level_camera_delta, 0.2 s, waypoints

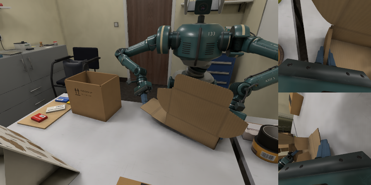R 24 422 721, 11 65 -75, -61 64 46, 0. L 324 443 494, -41 84 -36, -79 -13 60, 9. Base. Camera 478, -1 43 90, 100 2 0

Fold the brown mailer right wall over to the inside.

R515476489500500500501 L499504500497500495496 B500500500
